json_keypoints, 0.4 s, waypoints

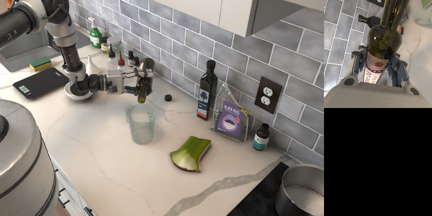R 630 -50 1073, 76 -64 -11, -13 2 -99, 60. Camera -92 -678 1738, 61 47 -64, 61 -79 0
{"arm": {"points": [539.5, 27.4, 1086.4, 635.7, -50.6, 1112.4, 625.2, -48.8, 1033.0]}}

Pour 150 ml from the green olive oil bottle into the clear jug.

{"arm": {"points": [538.1, 27.3, 1091.8, 632.1, -51.5, 1115.6, 627.5, -47.1, 1046.2]}}
